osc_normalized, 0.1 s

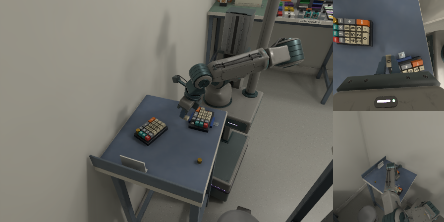R 426 -35 916, -2 -30 -95, -100 5 1, 14. Base. Camera 1063 278 1563, -63 -40 -66, -50 87 -4

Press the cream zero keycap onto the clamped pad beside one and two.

[-0.145, 0.088, -0.005, -0.001, 0.006, 0.067, 0.99, 0.000, 0.000, 0.000]
